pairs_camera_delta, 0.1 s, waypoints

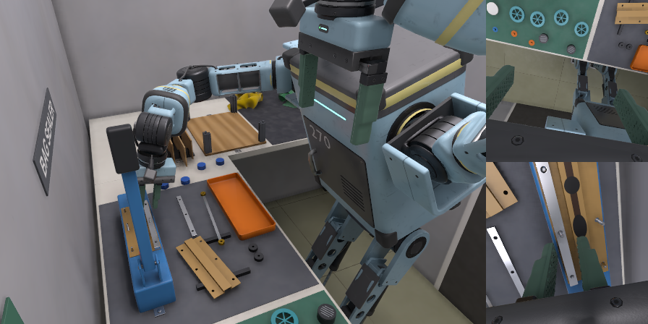R -243 106 901, -19 88 45, -90 3 -43, 23. L 113 -62 451, 1 85 52, -37 -48 79, 110. Base. Camera 1529, -1 -85 -53

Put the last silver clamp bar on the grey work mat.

R: position x=-2 y=+6 z=+4 rotation rx=+0.1 ry=-0.2 rz=-0.4 | L: position x=+0 y=+0 z=+0 rotation rx=+0.0 ry=+0.0 rz=+0.1 | base forward=+0 left=+1 turn_left=+0.0
